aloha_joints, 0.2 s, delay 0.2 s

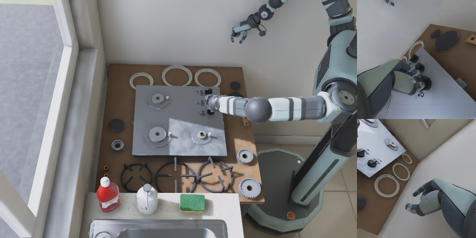R joints 144 11 -5 122 -8 13 -23, 498 -231 234, 0 0 -100, 98 18 0, 13, tips 13 21 105, 13 58 105, 5 36 62, -8 34 55. L joints 98 30 41 89 6 -11 -90, 516 99 87, -1 -4 -100, -40 92 -3, 7, tips 13 -29 104, 19 -48 105, 6 -49 105, -8 -37 47. Torso joints 823. Base. Camera 426 1141 1429, 13 -56 -81, -95 -31 6
[1.707, 0.524, 0.712, 1.556, 0.096, -0.199, -1.572, 0.09, 0.013, -0.029, 0.104, 0.019, -0.048, 0.105, 0.006, -0.049, 0.105, -0.008, -0.037, 0.047, 2.511, 0.198, -0.093, 2.121, -0.146, 0.228, -0.398, 0.17, 0.013, 0.021, 0.105, 0.013, 0.058, 0.105, 0.005, 0.036, 0.062, -0.008, 0.034, 0.055, 0.823, 0.000, 0.000, 0.000]

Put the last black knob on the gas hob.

[1.688, 0.514, 0.711, 1.535, 0.087, -0.201, -1.575, 0.00, 0.015, -0.045, 0.098, 0.018, -0.039, 0.102, 0.005, -0.042, 0.101, -0.008, -0.037, 0.047, 2.511, 0.198, -0.093, 2.121, -0.146, 0.228, -0.398, 0.16, 0.013, 0.021, 0.105, 0.013, 0.058, 0.105, 0.005, 0.036, 0.062, -0.008, 0.034, 0.055, 0.823, 0.000, 0.000, 0.000]
